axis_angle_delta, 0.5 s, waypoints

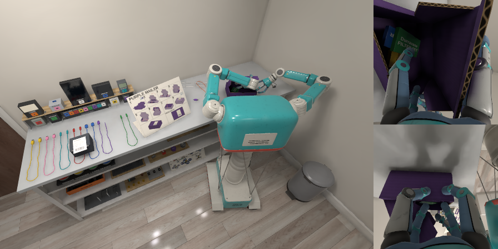R 472 -194 75, 5 63 -78, -71 57 41, 34, tips 0 -23 123, 25 0 123, 0 25 124, -29 0 124. L 485 -59 145, 87 -2 -49, 37 70 62, 126, tips 0 89 115, 61 0 127, 0 -61 127, -78 0 116. Base. Camera -757 461 973, 68 -3 -73, -4 -100 0

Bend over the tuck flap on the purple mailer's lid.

right position: -0.1 -0.1 -0.9; rotation: -0.98 -0.01 0.20 1.2; gripper: 2.0; thumb: 0.0 0.0 0.0; index: 0.1 0.0 0.0; middle: 0.0 -0.7 -0.1; ring: -0.2 0.0 0.0
left position: -1.0 0.0 -1.6; rotation: 0.03 1.00 0.00 17.5; thumb: 0.0 0.0 0.0; index: 0.0 0.0 0.0; middle: 0.0 0.0 0.0; ring: 0.0 0.0 -0.1
base: -0.1 0.0 0.0
